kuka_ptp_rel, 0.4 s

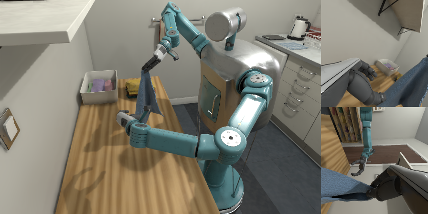R joints 150 43 -119 139 40 -41 49, 464 -60 390, 76 2 -65, 23 93 30, 0, tips 19 40 125, 21 54 127, 4 44 125. L joints 80 44 -72 76 141 -54 1, 554 104 260, -46 -79 -41, -86 50 0, 47, tips 16 -16 124, 21 -78 125, 4 -78 125. Torso joints 278. Base. Camera 613 806 772, -21 -80 -56, -97 25 0

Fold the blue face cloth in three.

; hold
